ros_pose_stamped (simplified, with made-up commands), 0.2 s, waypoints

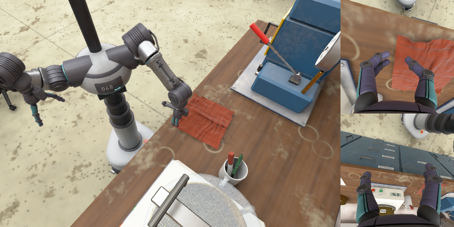R 240 -200 224, 13 13 -98, -71 71 0, 83, tips 0 -50 96, 8 49 97, -8 49 97. L 360 201 62, 0 1 -100, -58 82 0, 24, tips 0 18 96, 8 -17 97, -8 -17 97. Camera 709 -7 738, -49 24 -84, 43 90 1
right_pose: {position: {x: 0.2398, y: -0.1999, z: 0.2243}, orientation: {x: -0.380, y: 0.920, z: 0.034, w: 0.083}}
right_gripper: {position: 0.0832}
right_thumb: {thumb_x: 0.0000, thumb_y: -0.0498, thumb_z: 0.0961}
right_index: {index_x: 0.0076, index_y: 0.0490, index_z: 0.0969}
right_middle: {middle_x: -0.0076, middle_y: 0.0490, middle_z: 0.0969}
left_pose: {position: {x: 0.3602, y: 0.2006, z: 0.0617}, orientation: {x: -0.302, y: 0.953, z: 0.003, w: 0.003}}
left_gripper: {position: 0.0242}
left_thumb: {thumb_x: 0.0000, thumb_y: 0.0184, thumb_z: 0.0962}
left_index: {index_x: 0.0076, index_y: -0.0171, index_z: 0.0966}
left_middle: {middle_x: -0.0076, middle_y: -0.0169, middle_z: 0.0966}

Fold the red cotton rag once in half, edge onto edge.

right_pose: {position: {x: 0.2399, y: -0.1998, z: 0.2242}, orientation: {x: -0.380, y: 0.920, z: 0.034, w: 0.083}}
left_pose: {position: {x: 0.3593, y: 0.2028, z: 0.0340}, orientation: {x: -0.287, y: 0.958, z: -0.002, w: 0.004}}
left_gripper: {position: 0.0244}
left_thumb: {thumb_x: 0.0000, thumb_y: 0.0187, thumb_z: 0.0964}
left_index: {index_x: 0.0076, index_y: -0.0169, index_z: 0.0968}
left_middle: {middle_x: -0.0076, middle_y: -0.0167, middle_z: 0.0968}
